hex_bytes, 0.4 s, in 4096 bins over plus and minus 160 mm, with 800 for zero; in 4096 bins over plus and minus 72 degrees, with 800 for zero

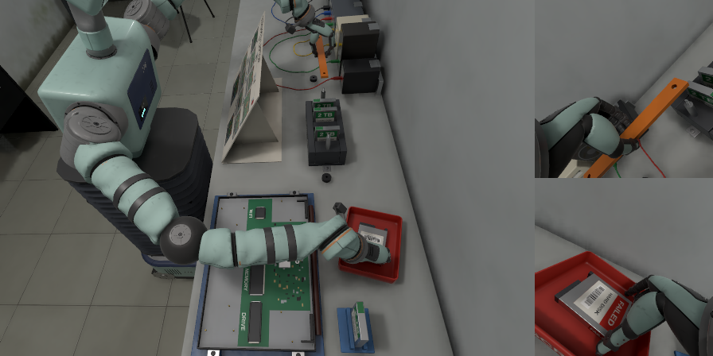R 179 742 284, 4 97 26, 95 4 -30, 55, tips 12 -7 104, 12 85 105, 5 36 61. L 118 587 894, 0 100 0, -100 0 2, 17, tips 13 -23 105, 20 -54 105, 6 -53 106. Base. Camera 743, -8 81 58, 100 9 0

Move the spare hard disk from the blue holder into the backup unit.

8677EA65F80080080051A800800800800800800800800800800800800800800800F81800800800800800800800800800800800800
